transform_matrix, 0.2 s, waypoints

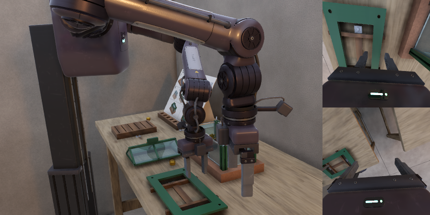R 427 -440 1072, 0 0 -100, 4 -100 0, 110. L 354 -92 900, 0 0 -100, 92 40 0, 50. Base. Camera 308 -1023 1391, -6 96 -27, 100 4 -7
right matrix: 0.999 0.043 0.005 0.427 0.043 -0.999 0.004 -0.440 0.005 -0.004 -1.000 1.072; gripper: 0.110
left matrix: -0.403 0.915 0.005 0.354 0.915 0.403 -0.002 -0.092 -0.003 0.004 -1.000 0.900; gripper: 0.050
base: 0.000 0.000 0.000

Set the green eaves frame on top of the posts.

right matrix: 0.999 0.043 0.005 0.427 0.043 -0.999 0.003 -0.440 0.005 -0.002 -1.000 1.072
left matrix: -0.410 0.912 0.004 0.354 0.912 0.410 -0.001 -0.091 -0.002 0.003 -1.000 0.881
